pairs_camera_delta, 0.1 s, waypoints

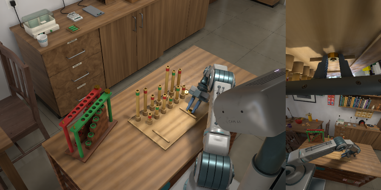R 264 79 1498, -47 87 13, 74 47 -49, 24. Base. Camera 1119, 0 -72 -69

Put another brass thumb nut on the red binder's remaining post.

position x=+0 y=-8 z=-7 rotation rx=+0.5 ry=+1.0 rz=-0.7 grip=-24 | base forward=+0 left=+0 turn_left=+0.0
